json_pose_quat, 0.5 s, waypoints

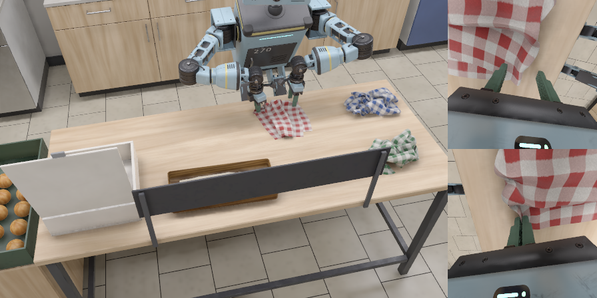R 403 -148 16, -2 8 -100, 97 24 0, 3. L 385 36 25, 0 -6 -100, -100 0 0, 58. Base. Camera 1966 -582 1386, -69 11 -71, 19 98 -3
{"right": {"position": [0.403, -0.148, 0.016], "rotation": [0.031, -0.617, -0.786, -0.026], "gripper": 0.003}, "left": {"position": [0.385, 0.036, 0.025], "rotation": [0.023, 0.705, -0.708, 0.021], "gripper": 0.058}, "base": [0.000, 0.000, 0.000]}

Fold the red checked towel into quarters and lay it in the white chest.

{"right": {"position": [0.403, -0.148, 0.014], "rotation": [0.032, -0.620, -0.784, -0.025], "gripper": 0.000}, "left": {"position": [0.398, 0.040, 0.016], "rotation": [0.025, 0.706, -0.708, 0.021], "gripper": 0.048}}
